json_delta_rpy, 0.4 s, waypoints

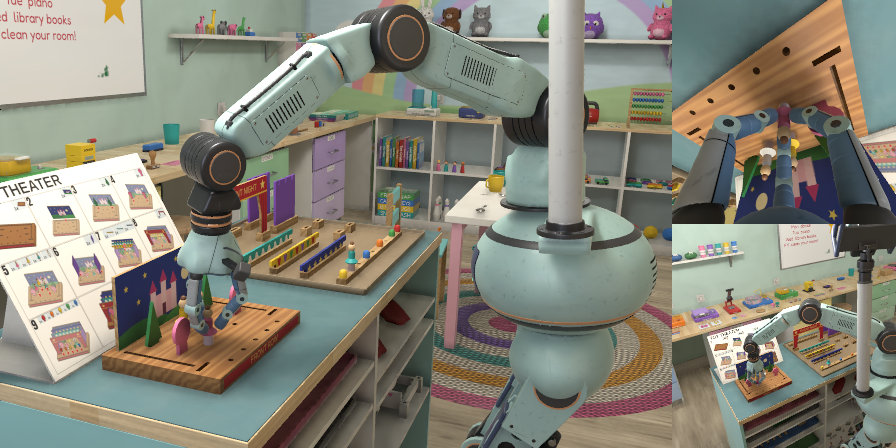R 415 502 63, 9 -5 -100, 86 51 5, 18, tips 0 -17 146, 14 8 147, -16 9 146. Base. Camera -120 1361 476, 35 -90 -25, -93 -36 2

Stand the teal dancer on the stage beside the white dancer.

{"arm": {"position": {"x": 0.1, "y": 0.0, "z": 0.6}, "grip": 0.25, "thumb": {"thumb_x": 0.0, "thumb_y": -9.2, "thumb_z": 0.0}, "index": {"index_x": 9.6, "index_y": 5.7, "index_z": 0.0}, "middle": {"middle_x": -6.1, "middle_y": 3.6, "middle_z": -0.1}}, "base": {"forward": -0.1, "left": 0.0, "turn_left": 0.0}}
